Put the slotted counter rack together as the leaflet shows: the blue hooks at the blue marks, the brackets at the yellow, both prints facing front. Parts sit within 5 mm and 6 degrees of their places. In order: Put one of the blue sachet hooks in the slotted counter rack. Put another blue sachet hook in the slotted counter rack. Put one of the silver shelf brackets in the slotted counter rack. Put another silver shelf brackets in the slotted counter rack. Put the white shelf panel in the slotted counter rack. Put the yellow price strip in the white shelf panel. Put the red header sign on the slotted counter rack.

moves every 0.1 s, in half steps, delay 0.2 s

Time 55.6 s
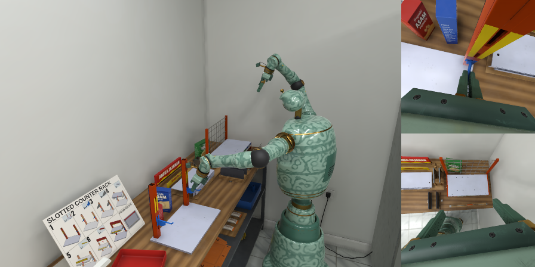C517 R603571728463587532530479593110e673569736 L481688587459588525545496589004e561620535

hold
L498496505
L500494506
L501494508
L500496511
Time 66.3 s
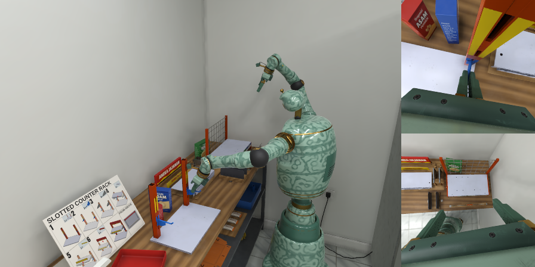C517 R602571728463587532530479593110e673569736 L481690586457588522544500590004e561620535

hold
hold
L504494499
L511488494
L520474491
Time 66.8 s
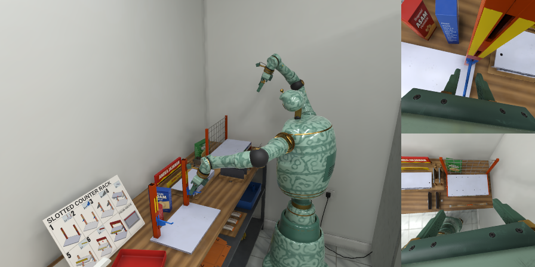C517 R602571728463587532530479593110e673569736 L481690587457588522544500590036e561620535

L529462487
L532460501
L531464527
L530470560501500502500
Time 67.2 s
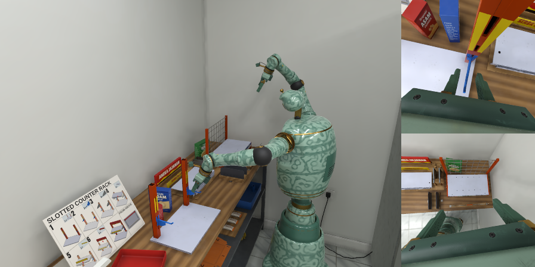C517 R602571728463587532530479593110e673569736 L485685585457588521544500590036e565616533

L528476584
L525480599
L519484608501498502500
L515490609
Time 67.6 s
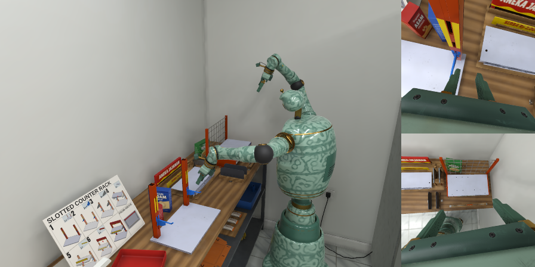C517 R602571728463587532530479593110e673569736 L492679596456587522544500590036e565615534

L512492610503500501500
L510494611
L506496612501500502500
L504500613501500504500e437576597
